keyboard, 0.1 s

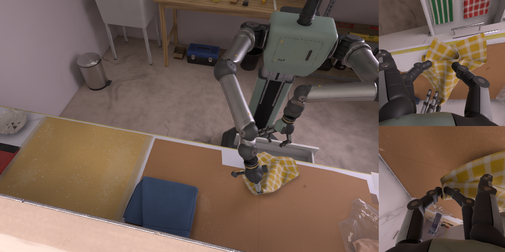R 318 1015 415, 34 87 -37, 7 37 93, 0, tips 0 -7 146, 23 83 144, 0 10 148, -23 85 142. L 453 1016 675, -13 97 -19, 88 2 -47, 40, tips 0 30 145, 23 -100 132, 0 -28 146, -23 -101 131. Base. Camera 1979, 0 79 61, 100 -1 0

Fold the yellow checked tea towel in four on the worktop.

R> f3 s1 L> d4 e2 x1
